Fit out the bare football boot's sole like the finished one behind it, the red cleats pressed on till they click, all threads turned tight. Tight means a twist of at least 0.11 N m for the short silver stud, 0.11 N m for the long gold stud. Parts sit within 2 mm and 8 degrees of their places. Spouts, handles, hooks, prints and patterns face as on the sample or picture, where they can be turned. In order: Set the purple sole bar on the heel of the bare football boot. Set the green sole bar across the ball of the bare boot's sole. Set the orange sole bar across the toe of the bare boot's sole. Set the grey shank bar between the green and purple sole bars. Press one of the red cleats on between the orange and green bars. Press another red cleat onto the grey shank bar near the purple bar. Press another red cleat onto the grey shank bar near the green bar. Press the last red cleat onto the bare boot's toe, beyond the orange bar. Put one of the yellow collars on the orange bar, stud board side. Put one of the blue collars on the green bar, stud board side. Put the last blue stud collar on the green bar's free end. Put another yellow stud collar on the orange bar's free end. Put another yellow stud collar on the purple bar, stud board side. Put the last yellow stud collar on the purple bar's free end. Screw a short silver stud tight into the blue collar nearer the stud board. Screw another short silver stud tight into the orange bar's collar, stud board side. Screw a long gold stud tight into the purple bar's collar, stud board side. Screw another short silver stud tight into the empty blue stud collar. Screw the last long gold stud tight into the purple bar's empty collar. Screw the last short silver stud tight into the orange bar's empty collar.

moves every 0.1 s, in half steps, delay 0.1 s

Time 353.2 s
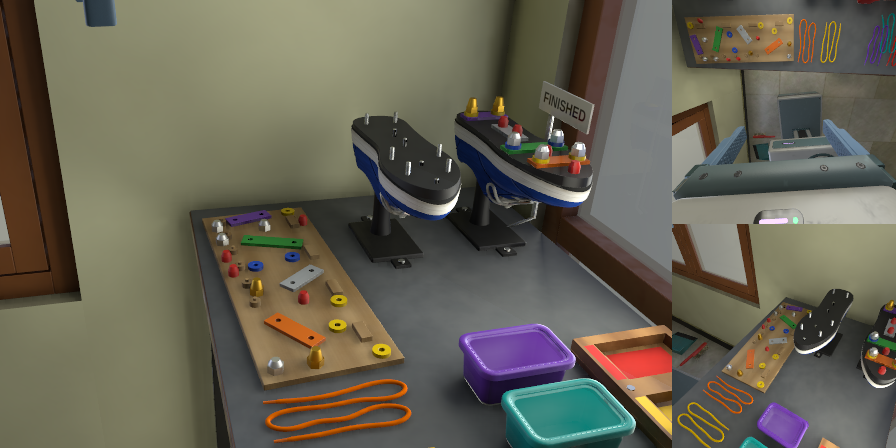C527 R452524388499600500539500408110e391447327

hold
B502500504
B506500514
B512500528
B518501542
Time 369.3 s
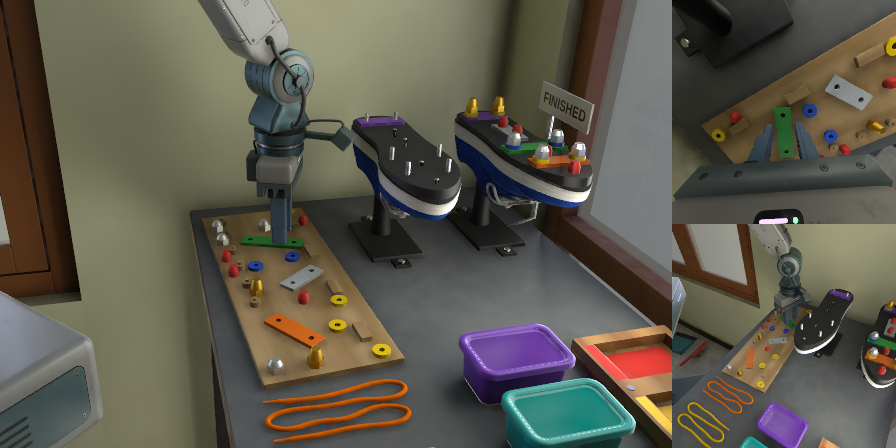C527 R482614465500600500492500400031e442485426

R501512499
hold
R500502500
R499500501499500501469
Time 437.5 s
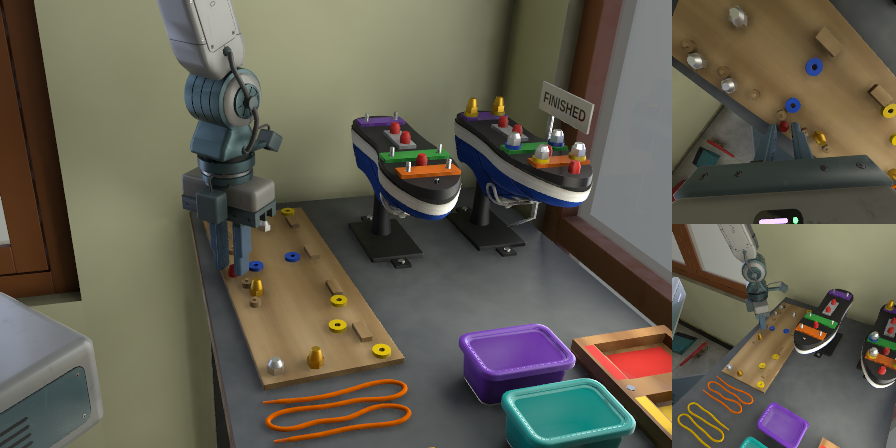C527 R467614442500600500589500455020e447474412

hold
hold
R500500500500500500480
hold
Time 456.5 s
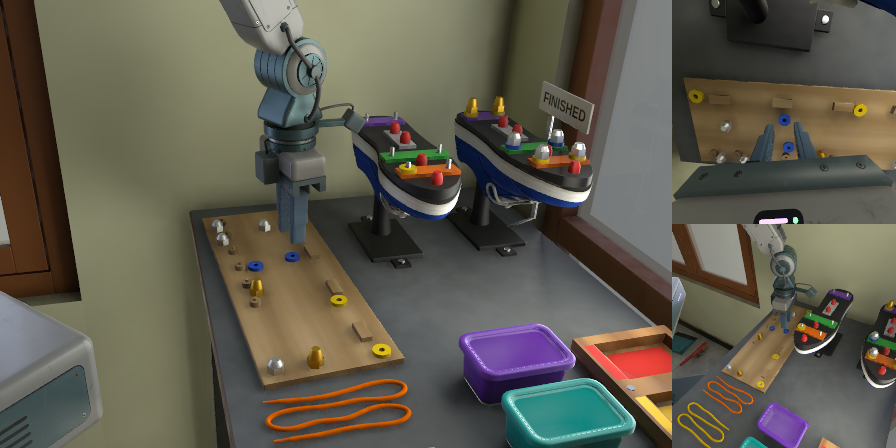C527 R486608455500600500547500412027e448478417

R500524500
R500526500
R500526500
R500520500503500500500
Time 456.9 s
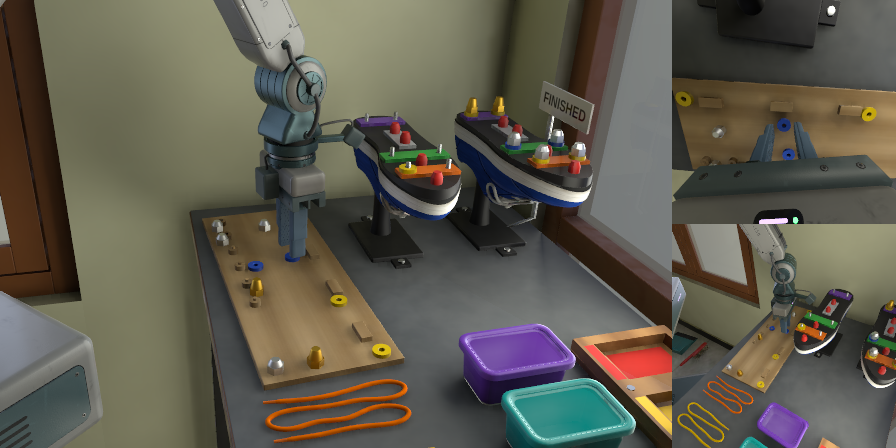C527 R486613455500600500547500412027e450481419

R500512500
R500506500
hold
hold
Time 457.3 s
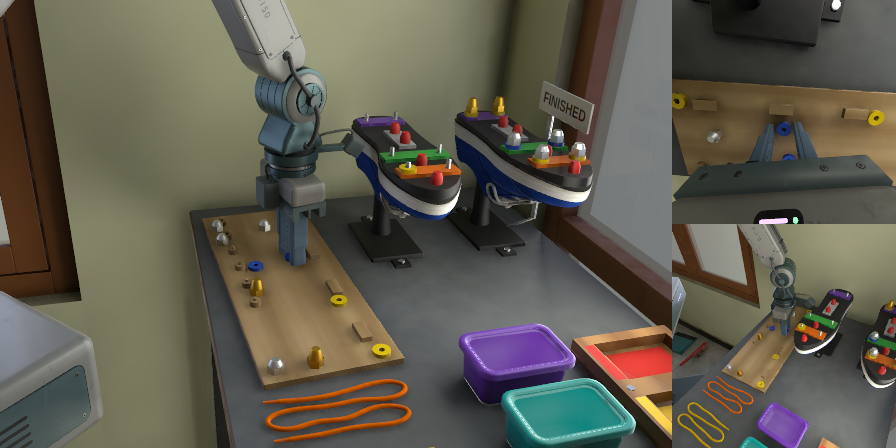C527 R486616455500600501547501412027e452483419

R500498500500500500472
hold
R500500500
hold
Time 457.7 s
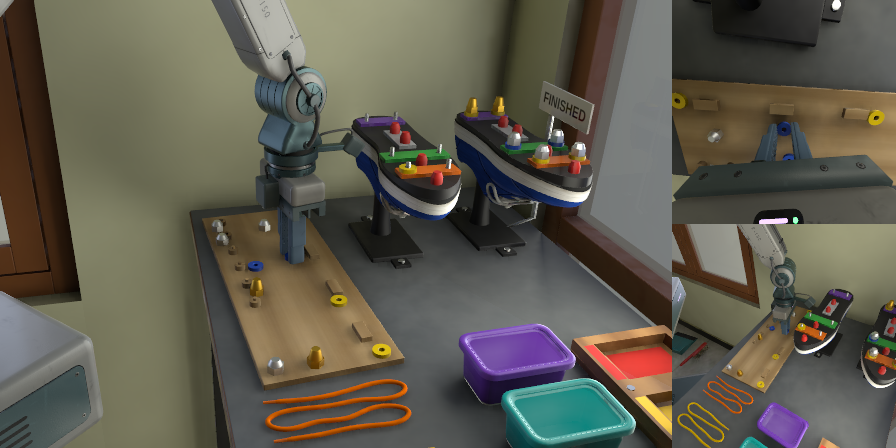C527 R486616455500600501547501412019e452483419

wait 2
R500490500
R500478500
R501460499
R506442497
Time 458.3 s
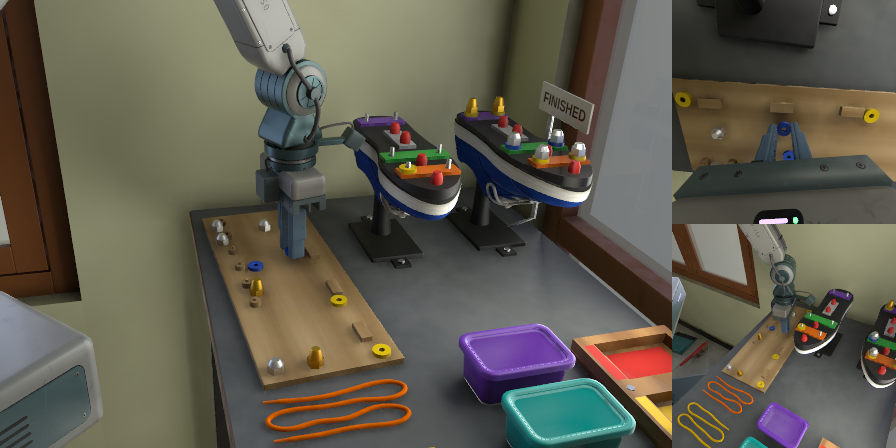C527 R486613455500600501547501412019e451482419

R514422495
R526410493
R539406492499502501500
R547408490
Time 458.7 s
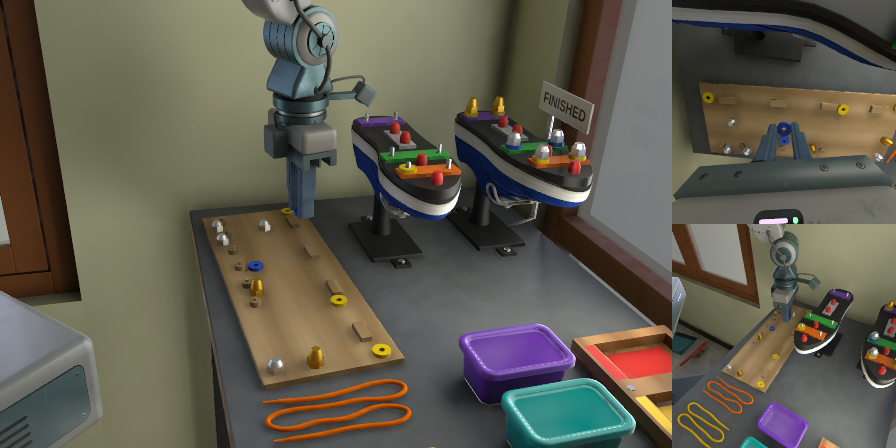C527 R490595454500600501547501412019e447473412

R554410489500502500500
R562414488499502499500
R562422488499502499500
R562430488500502500500
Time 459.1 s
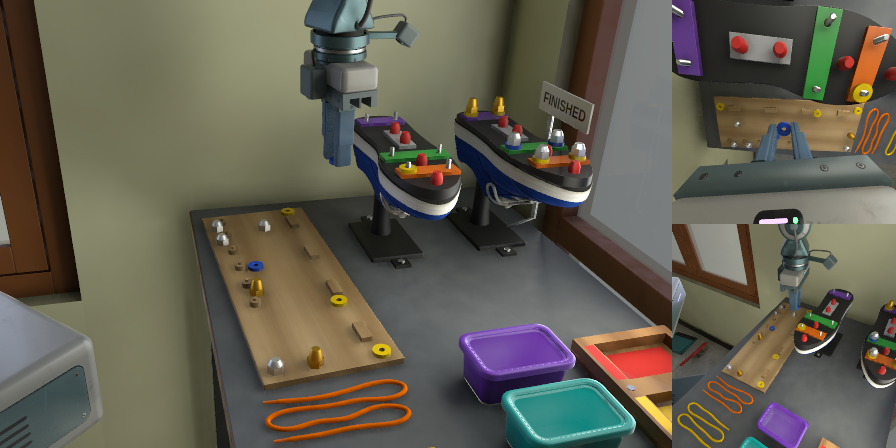C527 R503576452500600500545500411019e447468404

R557444489
R550456490
R541474492
R532486493
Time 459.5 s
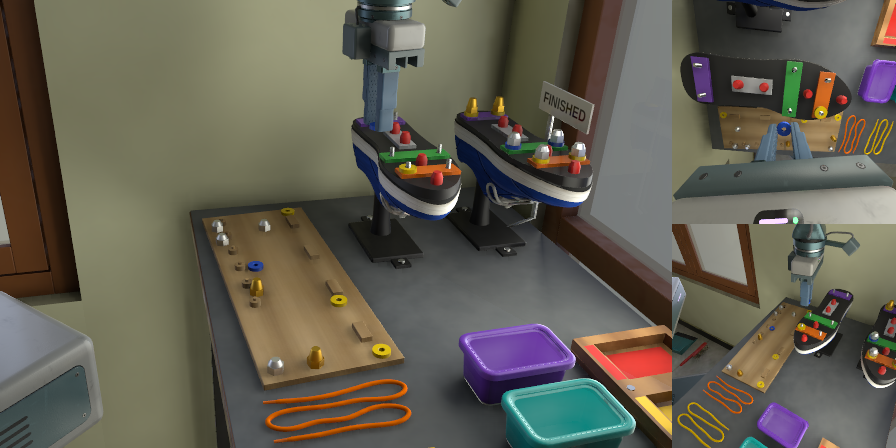C527 R514565450500600501545501411019e450467401

R520500495500502500500
R507508499
hold
hold
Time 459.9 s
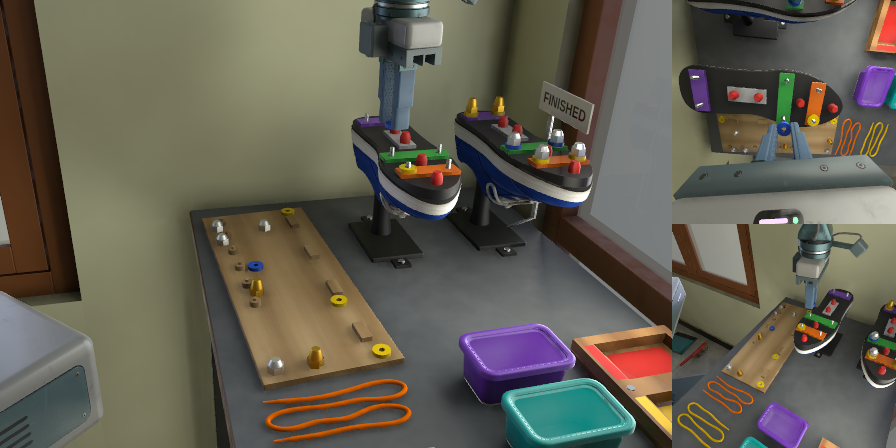C527 R518565449500600500544501410019e453469401

R500500500
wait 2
R500502500
R500508500
R501512501
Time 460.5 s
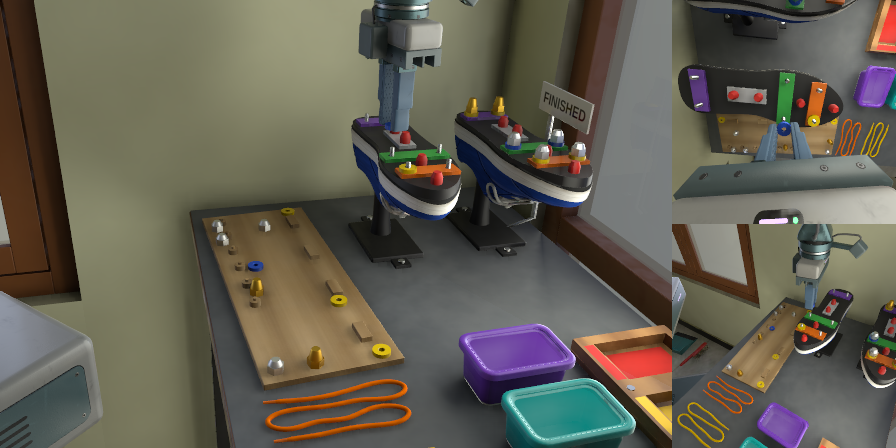C527 R518566449500600501544501410019e453469402

R501512501
R501510501
R500510500
R500512500
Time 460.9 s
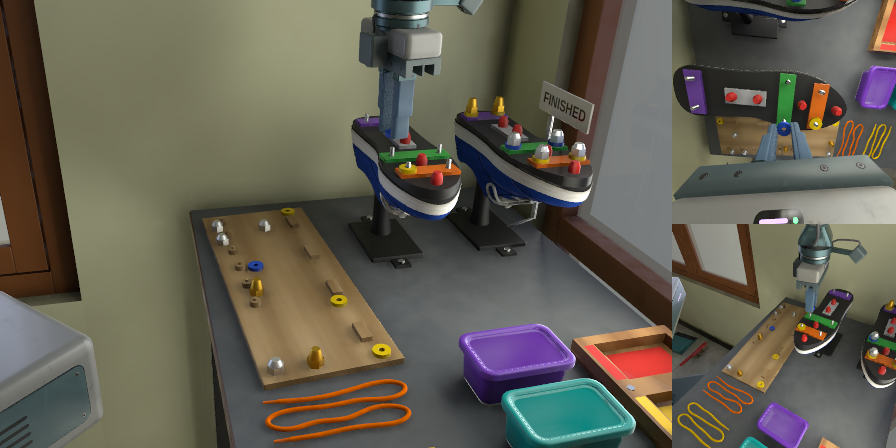C527 R518568449500600500544501410019e454470402

R500512500
R500512500
R500510500
R500510500
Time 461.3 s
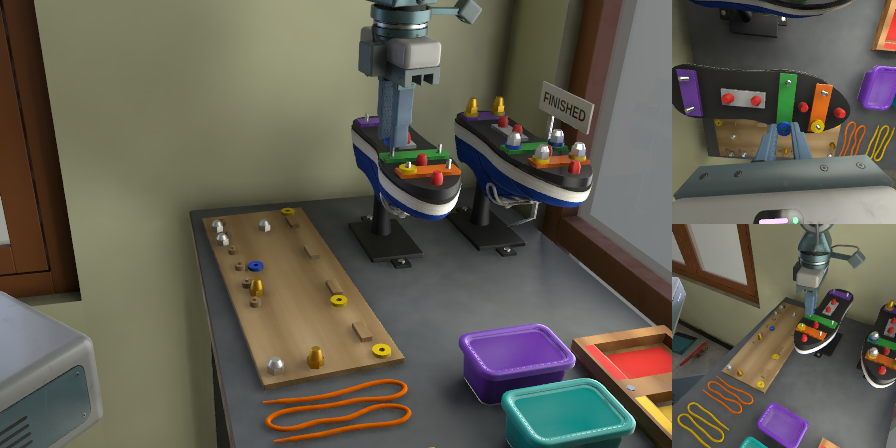C527 R518571449500600500544501410019e454471403

R500512500
R500512500
R500512500
R500512500
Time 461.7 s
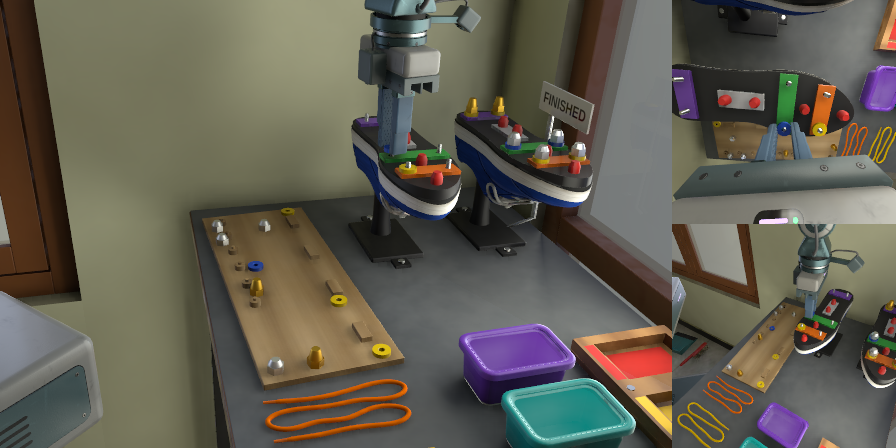C527 R518573449500600501544501410019e455472404

R500508500
R500504500
hold
hold
R500502500500500500510
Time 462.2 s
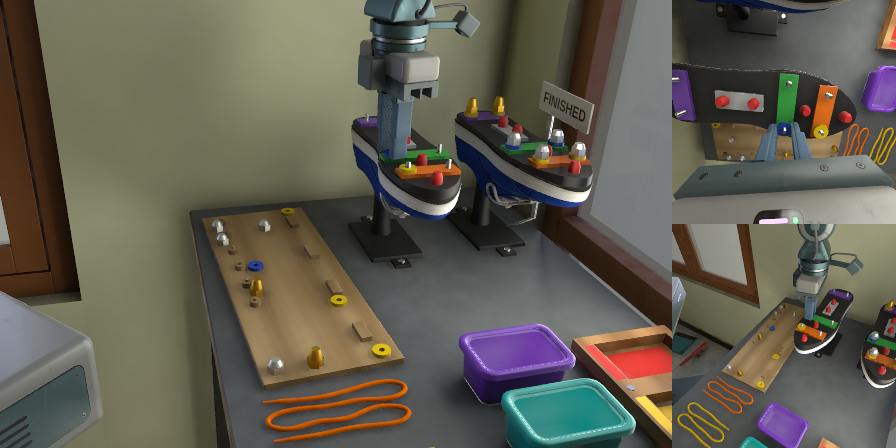C527 R518574449500600501544501410019e455472404

R500500500500500500509
hold
hold
hold
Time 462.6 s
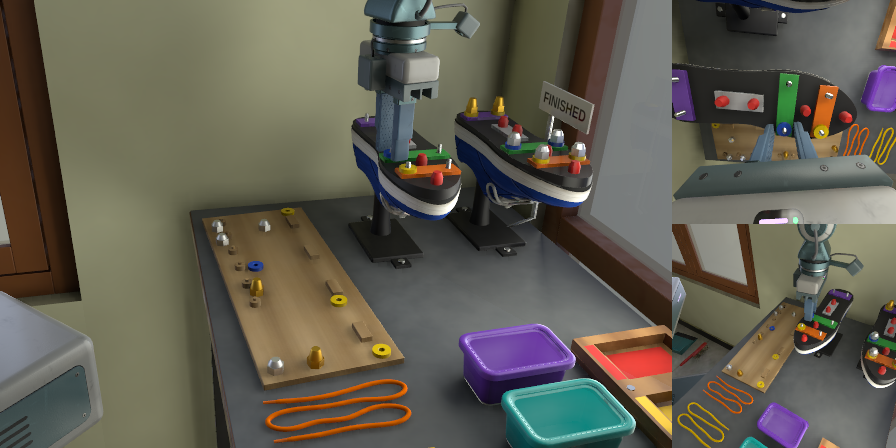C527 R518575449500600500544500410028e455472404

hold
R500490500
R499478499
R492472500
R480478499
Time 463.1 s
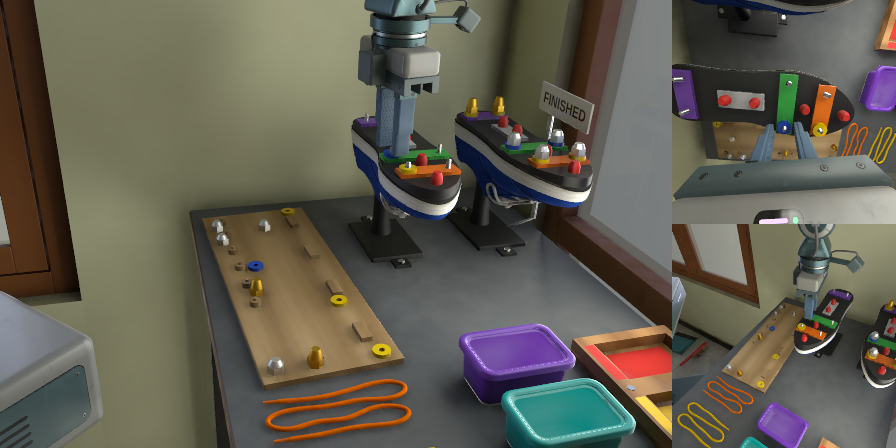C527 R518572449500600501544501410028e455471403

R462496499500498500500
R442518498
R426540499
R416556500
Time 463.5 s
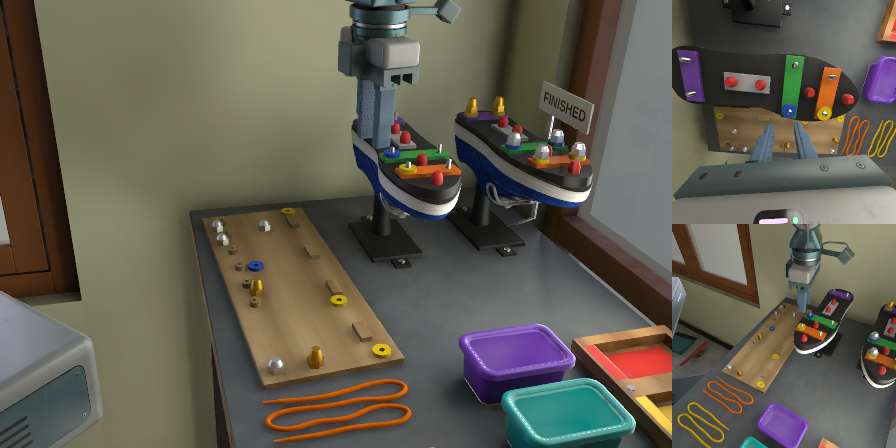C527 R510571449500600501545501411028e450467402

R415566498500498500500
R415570498
R418572498
R424572499500498500500
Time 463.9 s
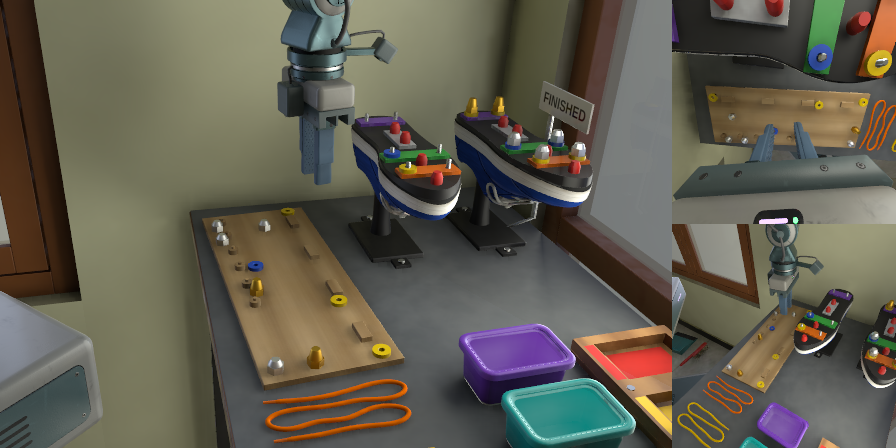C527 R492585448500600501546500411028e444466404

R436568498
R449562497
R462554499499498501500
R476544500
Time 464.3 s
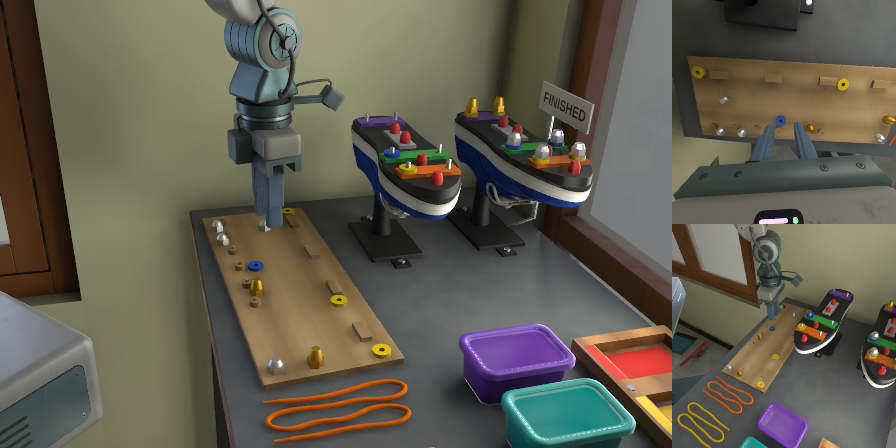C527 R478599447501600500546500411028e442469409

R487530501
R494518500
R497508500
hold
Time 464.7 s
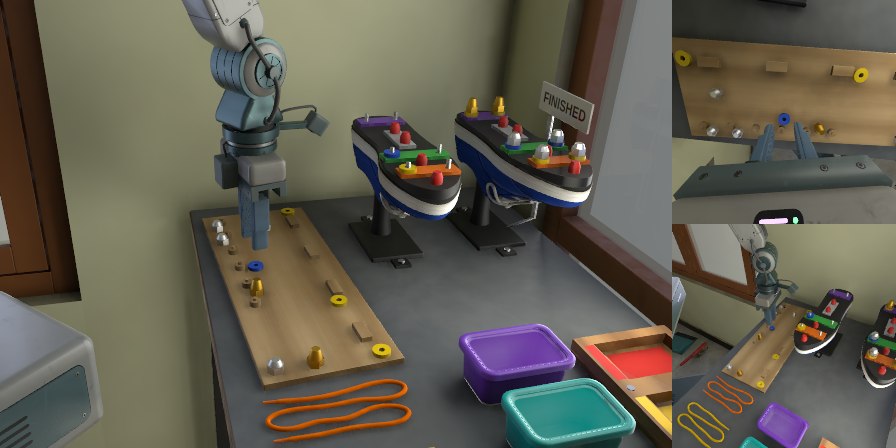C527 R474607447500600500547500412028e443472413

R500500500
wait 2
R501508499
R501516499
R501522499
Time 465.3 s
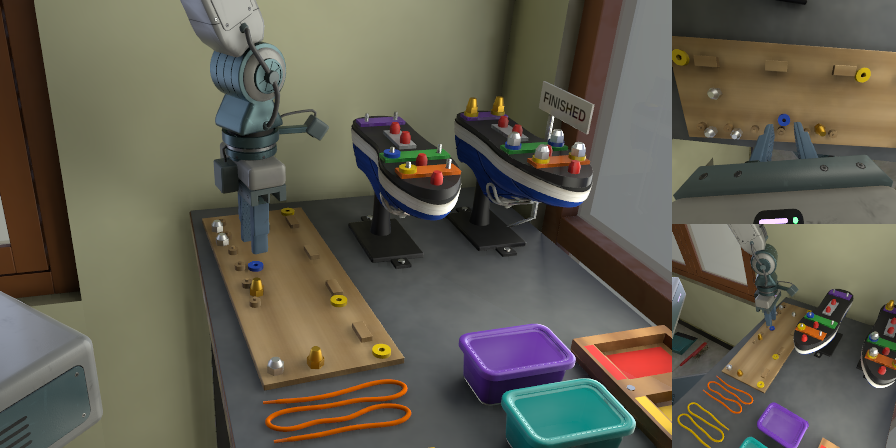C527 R474608447500600500547500412028e444473414

R500526500
R500526500
R500524500
R501518499
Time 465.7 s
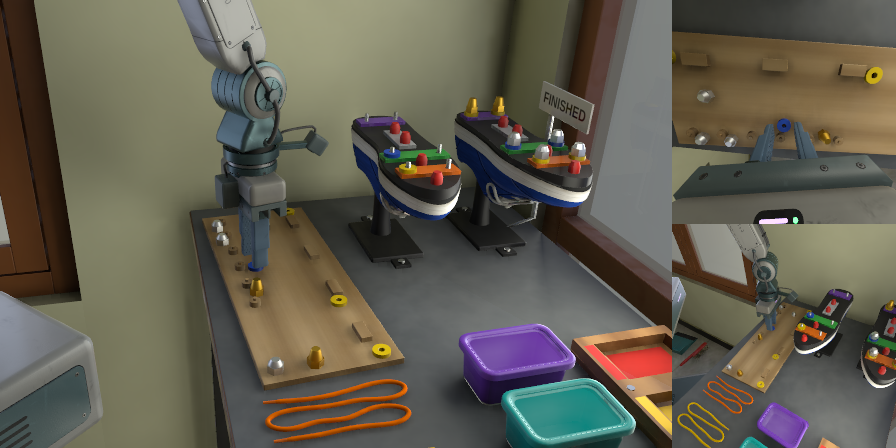C527 R474613447500600500547500412028e446476416

R501512501
R500506500
hold
hold
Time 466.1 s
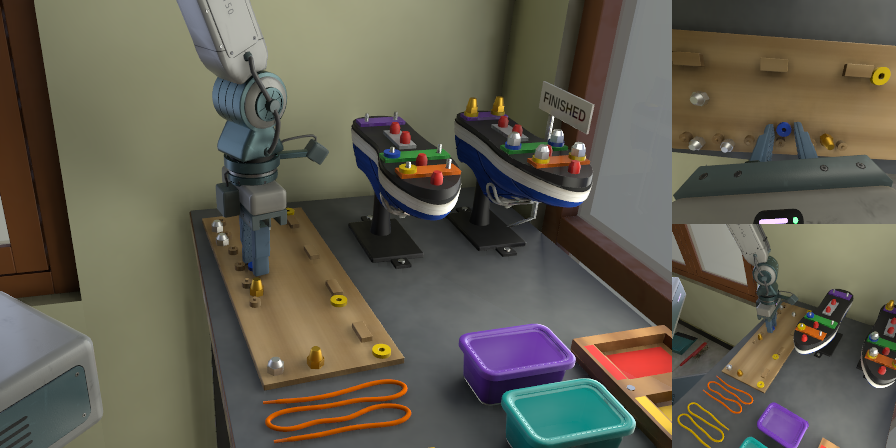C527 R474616447500600500547500412028e447478417

R500500500500500500472
hold
hold
hold
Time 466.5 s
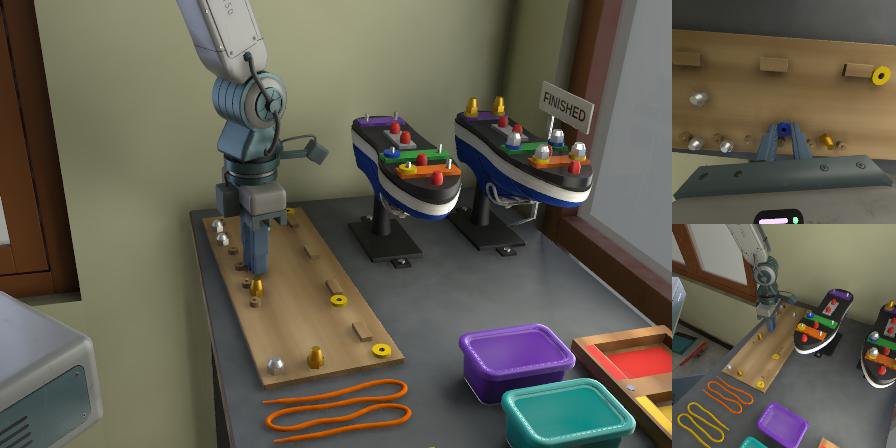C527 R474616447500600500547500412018e447478417

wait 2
R500490500
R500478500
R501460499
R506444500
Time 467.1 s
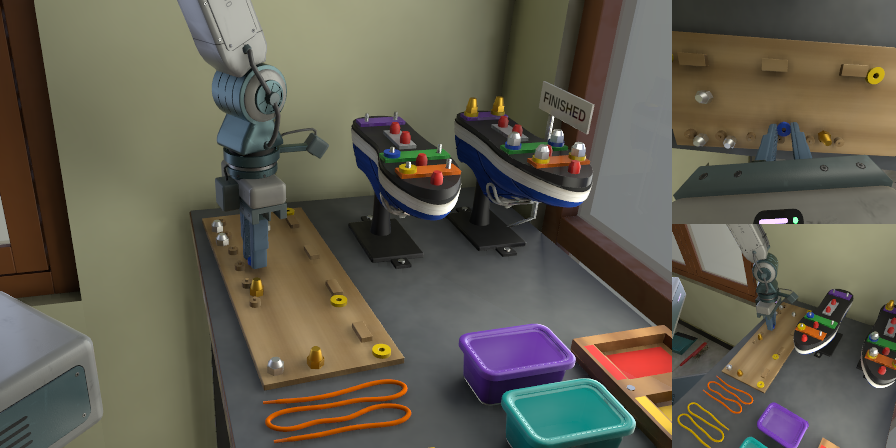C527 R474613447500600500547500412018e446477416

R517426501500502500500
R528414502
R542412502
R555416504
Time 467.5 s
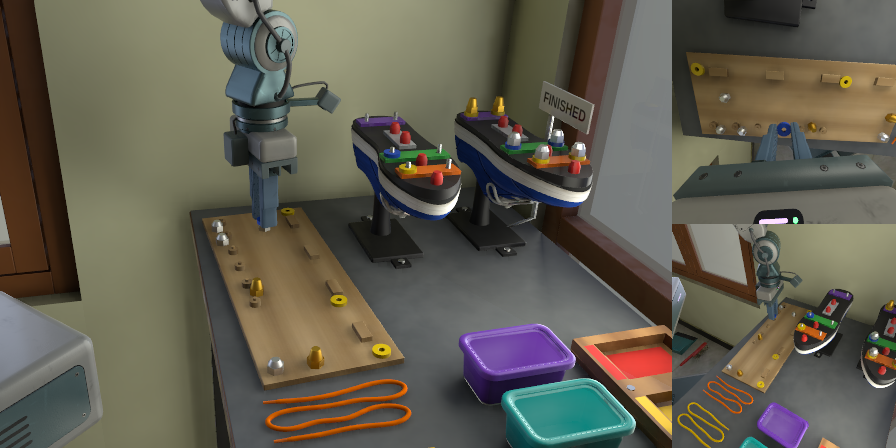C527 R479596448500600500546500411018e442469409

R568422507500502500500
R575426506
R580432506
R582438507
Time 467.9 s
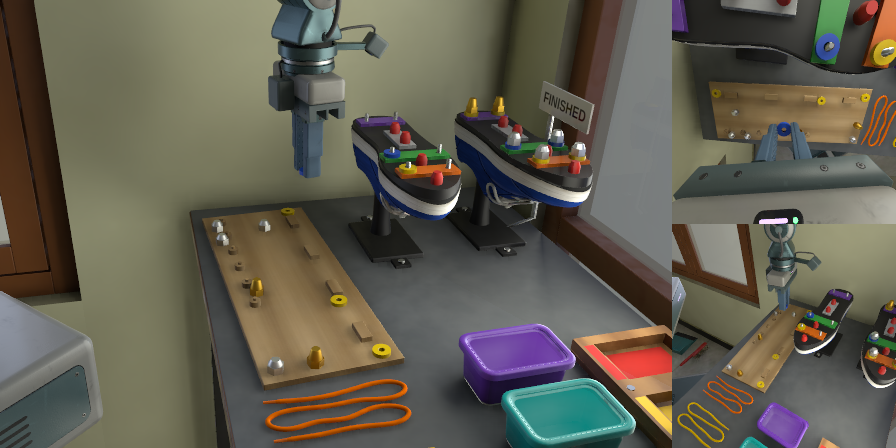C527 R494579449500600500545500411018e443465403

R586444509500502500500
R590448508
R592456506
R589464506
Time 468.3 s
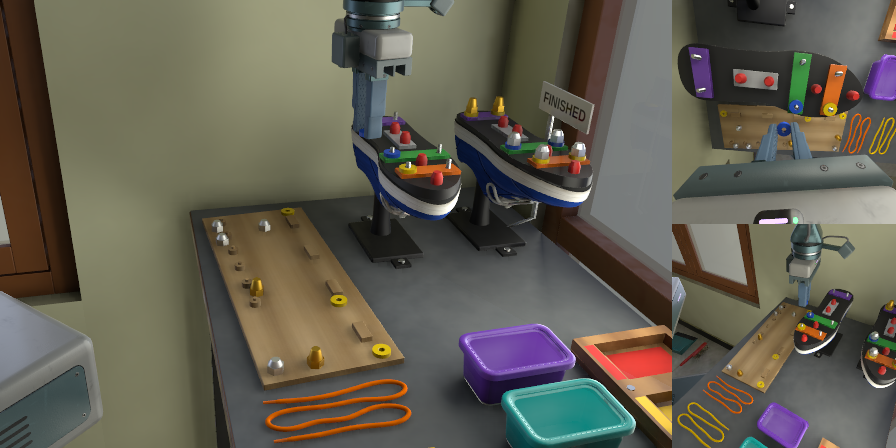C527 R513567451500600500545500411018e450468402

R582474507
R572484508499502499500
R556498506
R541510504
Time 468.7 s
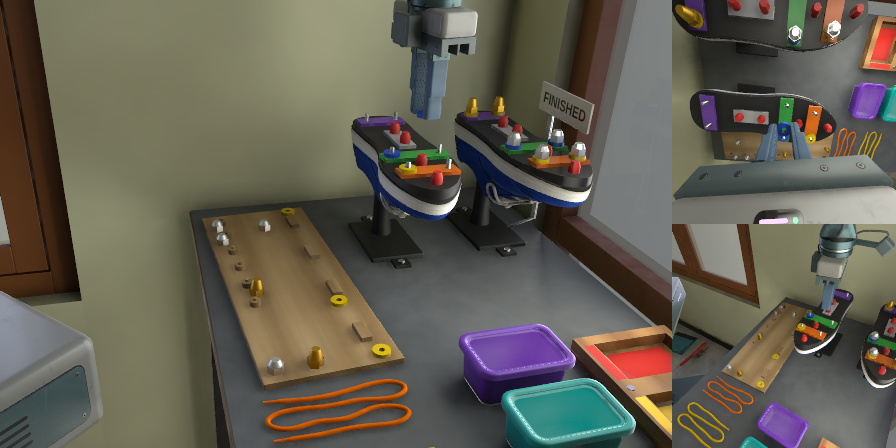C527 R529563453500600500544500410018e459475405

R523514501
R508512500
R500508500
hold
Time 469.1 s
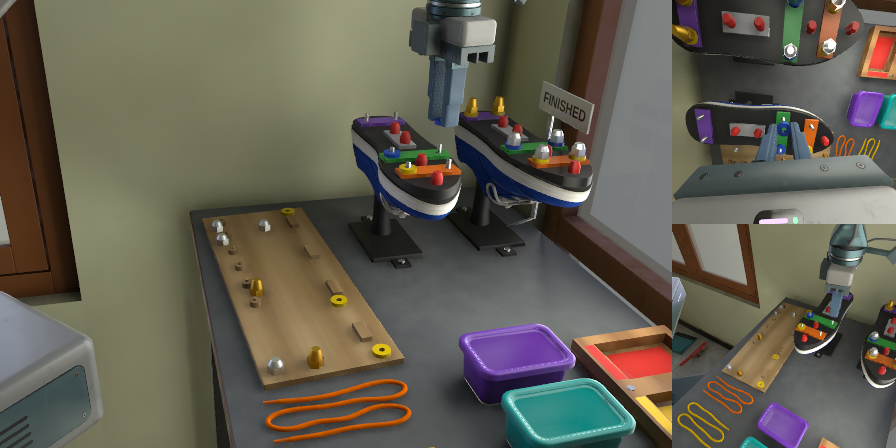C527 R534565453500600500544500410018e464480406

hold
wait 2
R500502500
R500506500
R499510501
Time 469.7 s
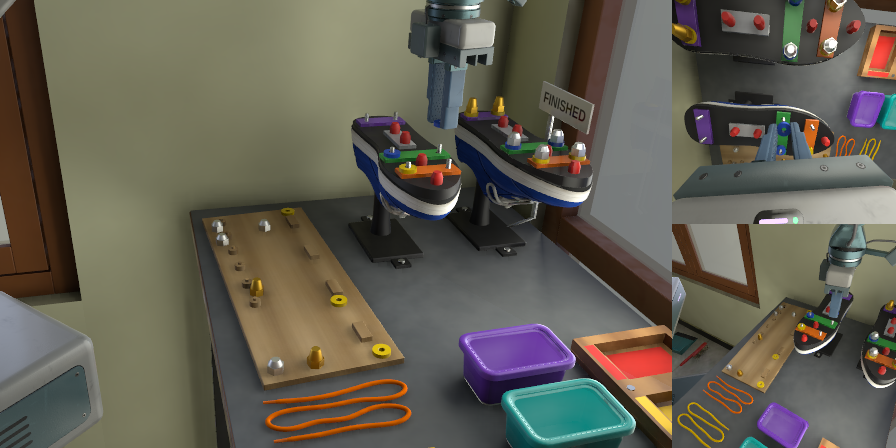C527 R533566453500600500544500410018e464480406

R499512501
R499512501
R500512500
R500512500
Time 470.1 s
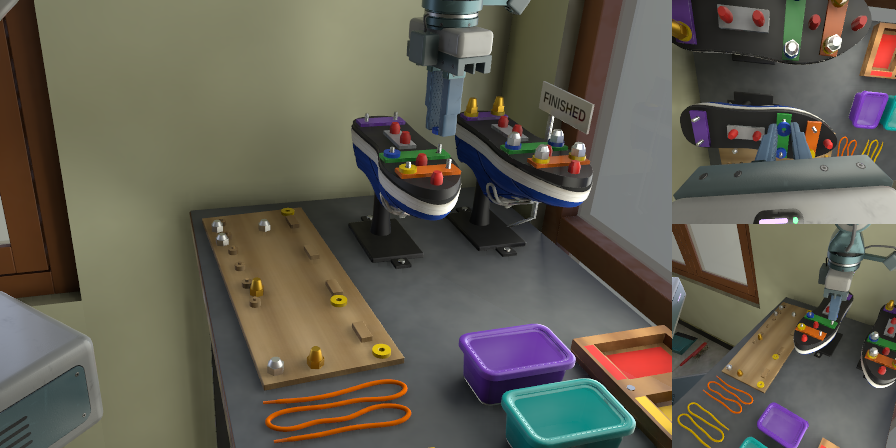C527 R533568454500600500544500410018e464480407

R500510500
R500510500
R500512500
R500512500
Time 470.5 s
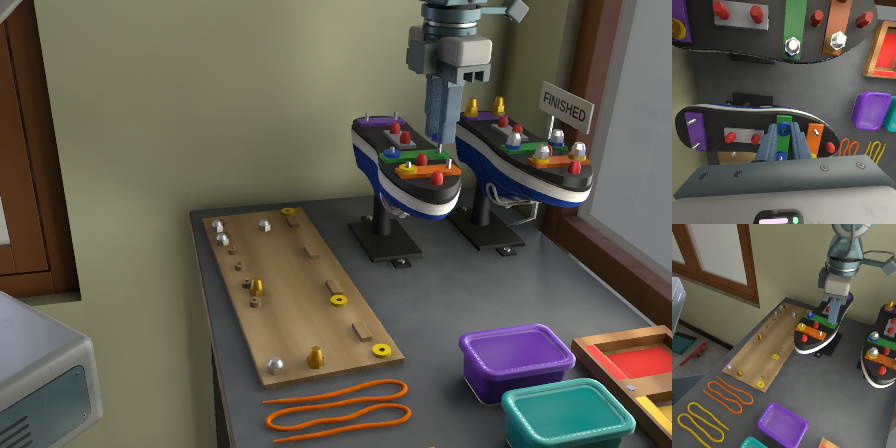C527 R533571454500600500544500410018e464481407

R500510500
R500510500
R500514500
R500512500
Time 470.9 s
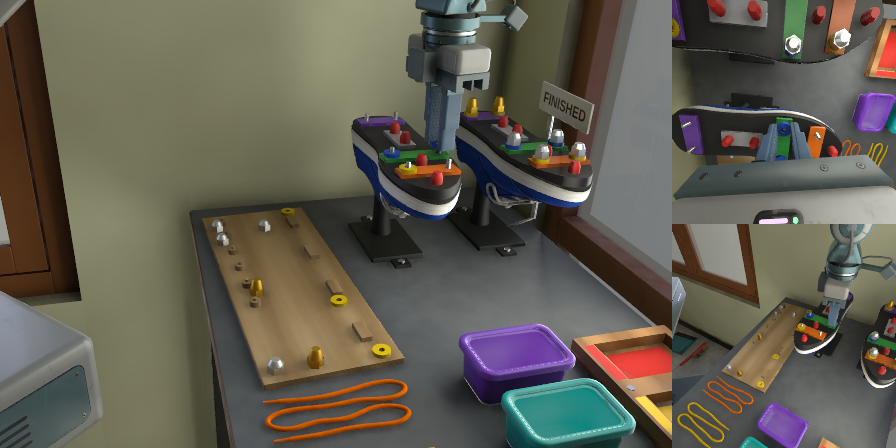C527 R533573454500600500544500410018e465482408

R500508500
hold
hold
R500500500500500500510
R500498500500500500509
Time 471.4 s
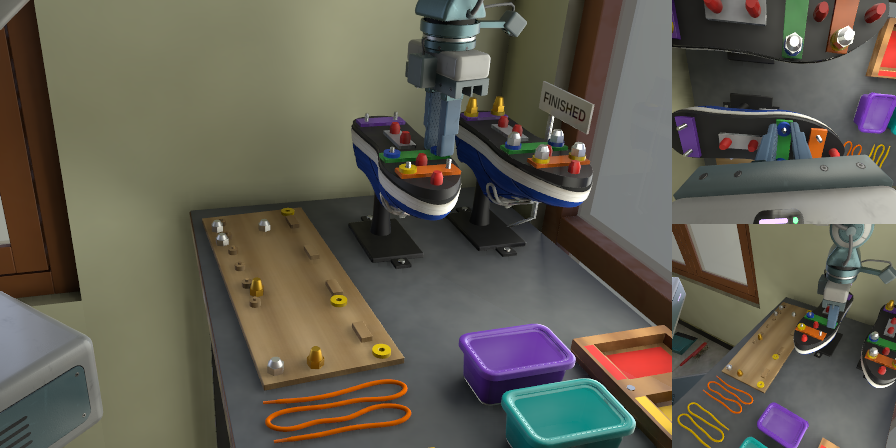C527 R533575454500600500544500410018e465482408

hold
hold
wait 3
R500490500
R499482499
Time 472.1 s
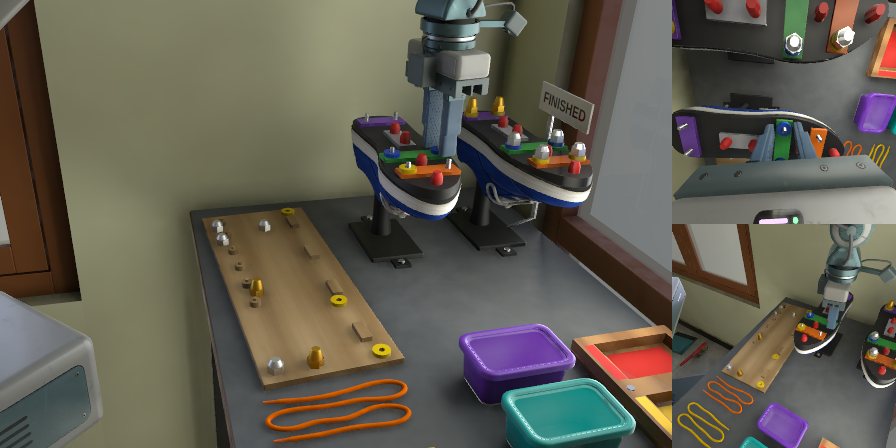C527 R533574454500600500544500410027e465482408

R498474491500504500500
R494472481500506500500
R485474460500512500500
R476480438500516500500e468456473
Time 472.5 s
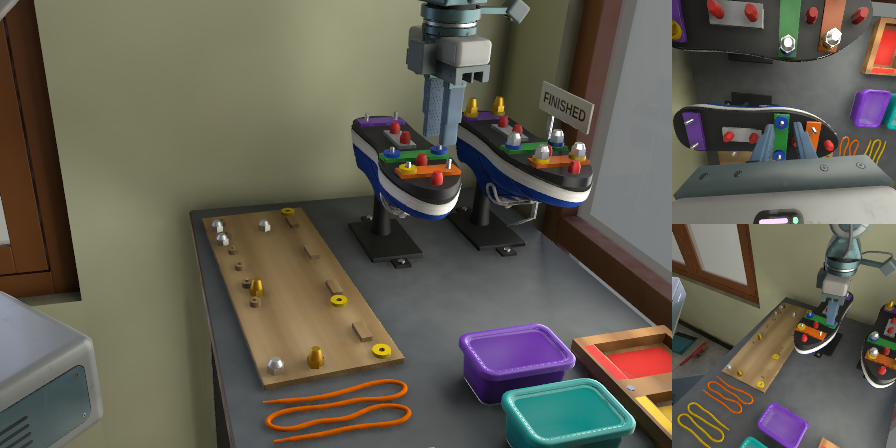C527 R533570452500600500542500409027e464480406

R469490420501520501500
R465500410501524501500
R466512405500526500500
R466524405500524500500
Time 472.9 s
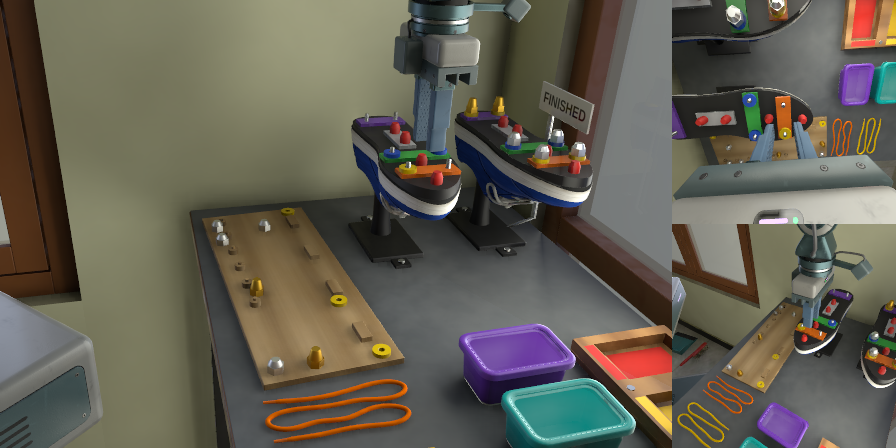C527 R527567436500600500528500404027e457469398

R465538410500524500500
R468548416500524500500
R473562428500524500500
R478574436499526501500
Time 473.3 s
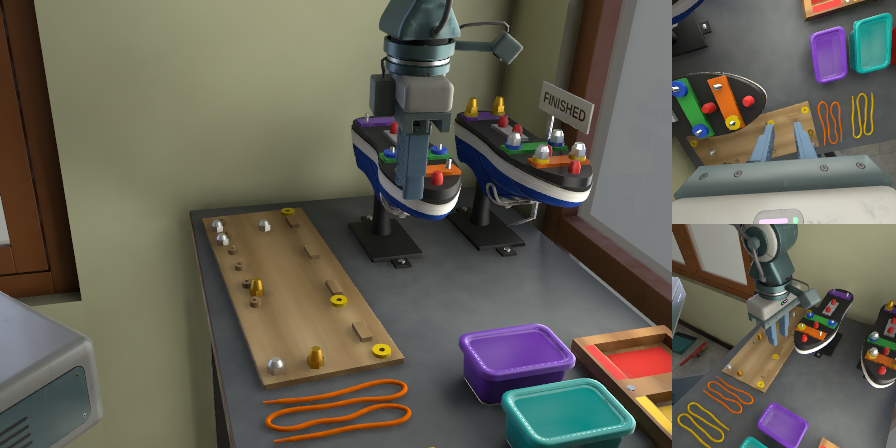C527 R520575416500600501510501401027e453463391

R482582449499524501500
R485584462500522500500
R491580475500520500500
R495570486500518500500
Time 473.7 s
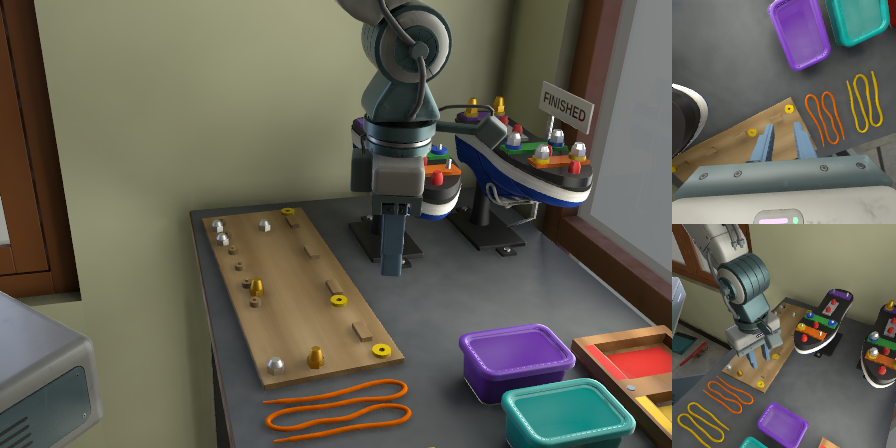C527 R516592405500600500492500400027e458467392

R496556493500514500500
R497542497500510500500
R500528497500506500500
R501518499500504500500
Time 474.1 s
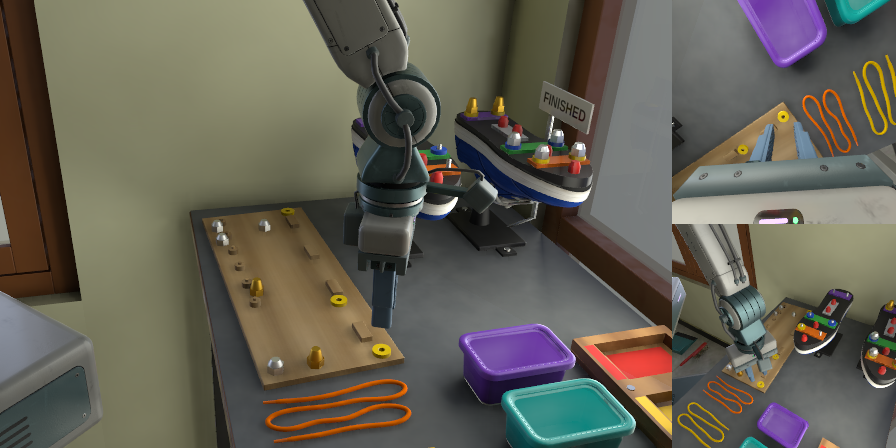C527 R515604403500600500481500402027e465473395

R500510500
hold
hold
hold
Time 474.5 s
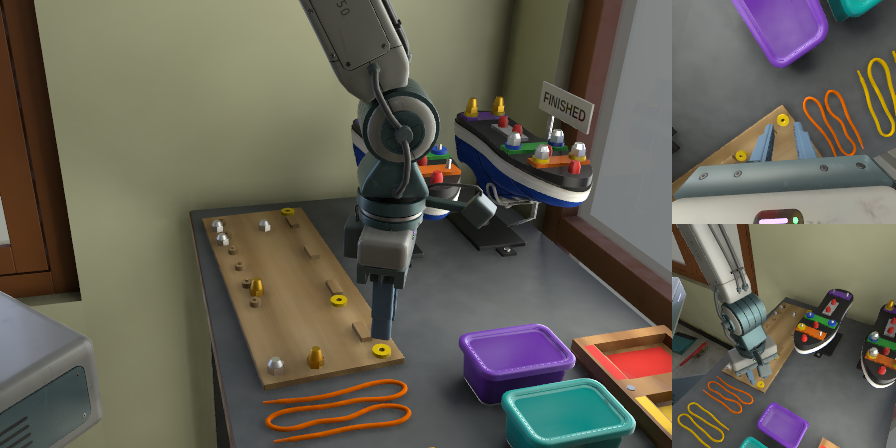C527 R515607403500600500479500402027e467475395

hold
R499506501
R500514503
R500522503500502500500
R499526501
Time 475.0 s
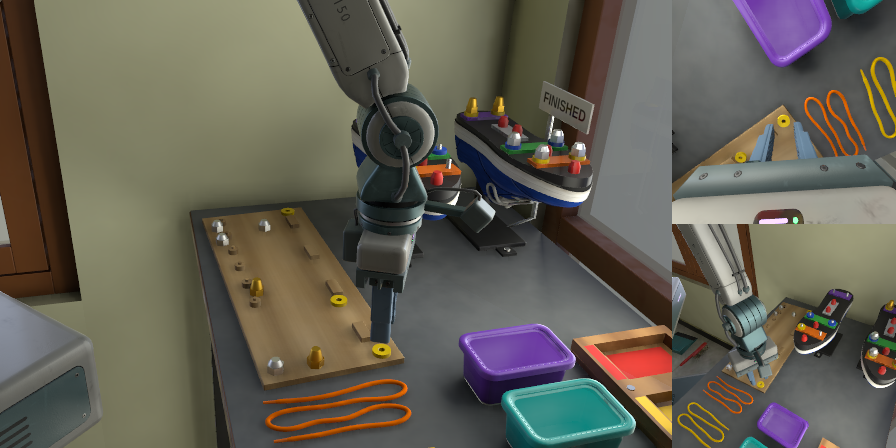C527 R515609403500600500479500402027e467475396

R499526501
R500524500
R500520500
R500512500
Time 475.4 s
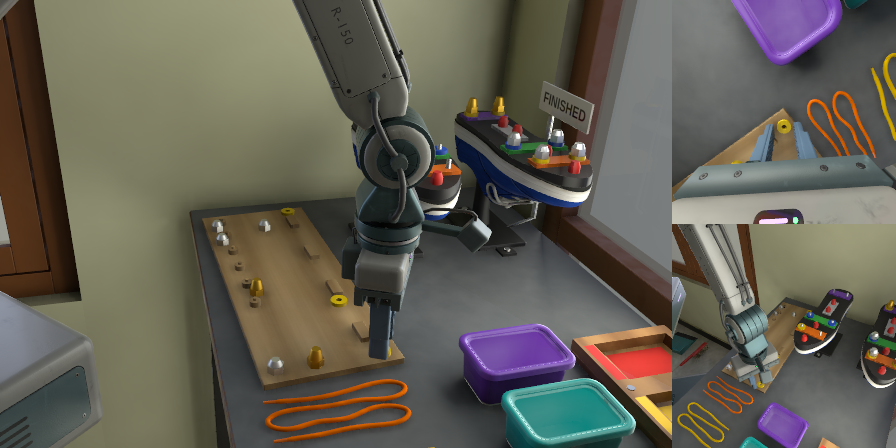C527 R515615403500600500478500402027e470479397

hold
hold
R500500500500500500473
hold
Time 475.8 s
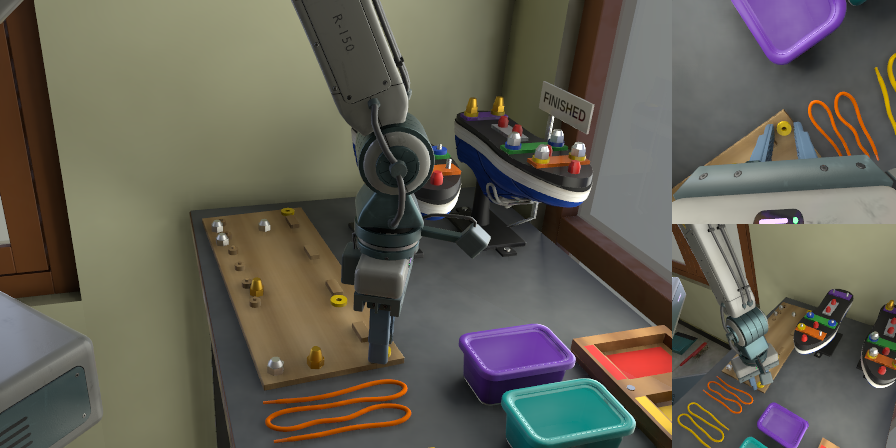C527 R515615403500600500478500402027e471480397

hold
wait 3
R500492500
R500480500
R497462500500496500500
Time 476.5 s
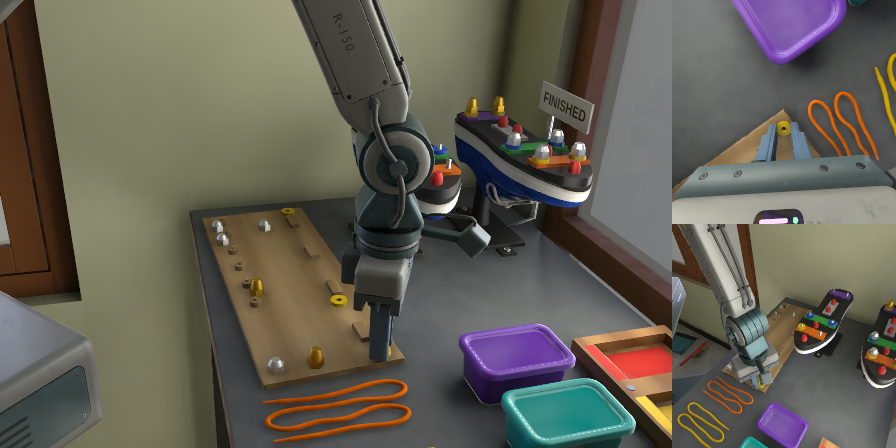C527 R515615403500600500478500402018e471479397

R493446501500492500500
R493426507500486500500
R498412515500482500500
R506408527500480500500
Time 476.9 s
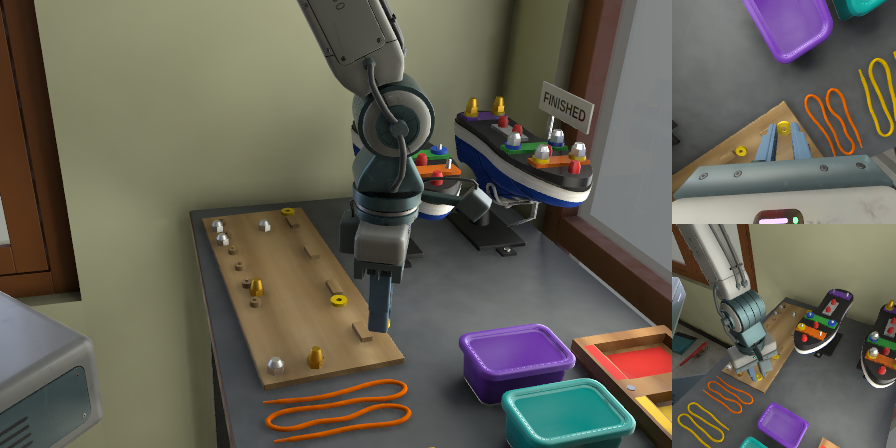C527 R514604404500600500484500401018e464472394

R515408538500480500500
R523414549500480500500
R529420557500480500500
R535428563499480501500
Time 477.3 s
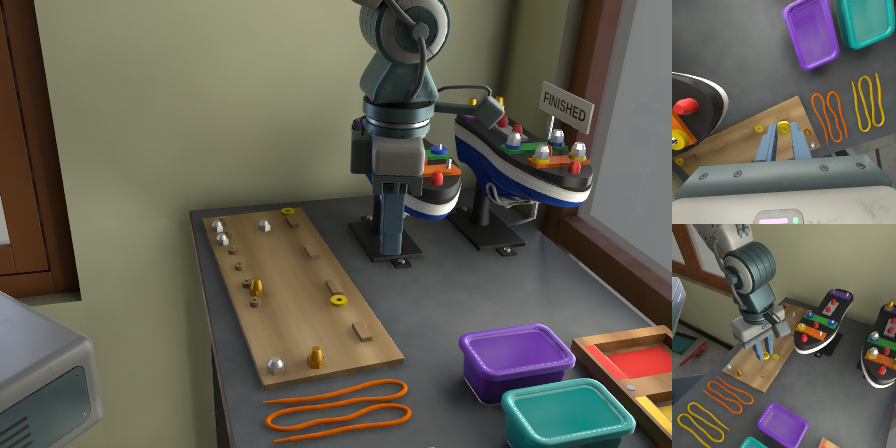C527 R517584412501600501499501400018e455465392

R540434566500480500500
R543444569500480500500
R544452568500482500500
R540466563500484500500
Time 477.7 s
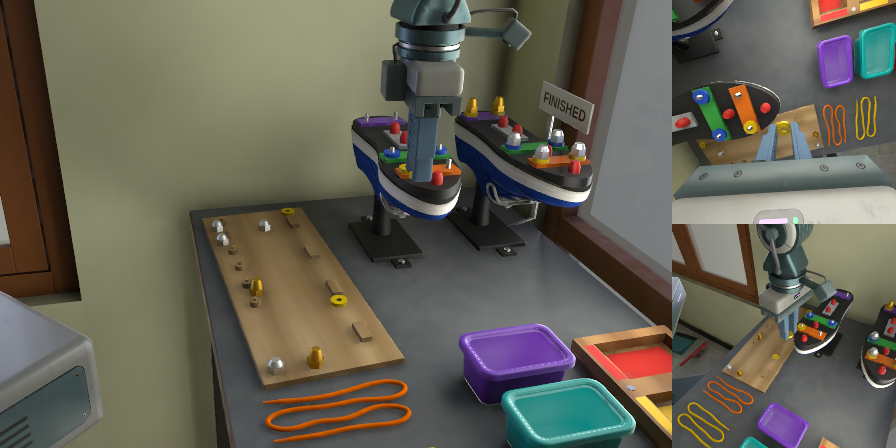C527 R525569426500600500514500401018e455466395

R537476553500486500500
R530488543501488499500
R524498535501492499500
R513506521500496500500
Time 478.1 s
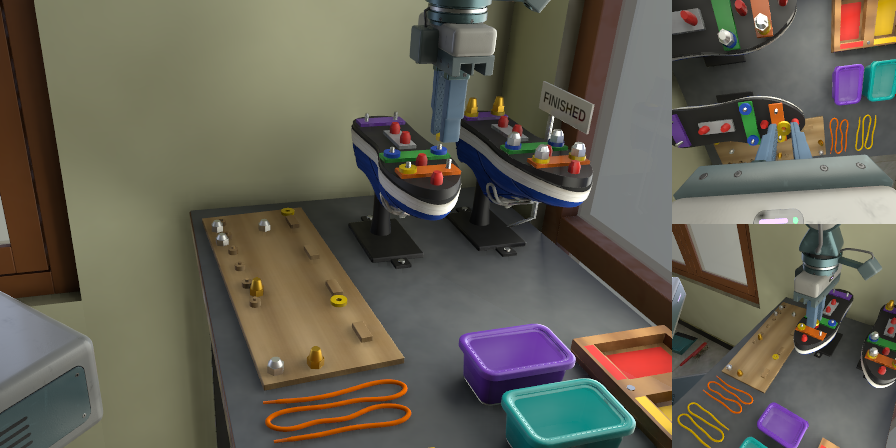C527 R532564438500600500525500403018e460472399

R507508507500498500500
R501508501
R500502500
hold
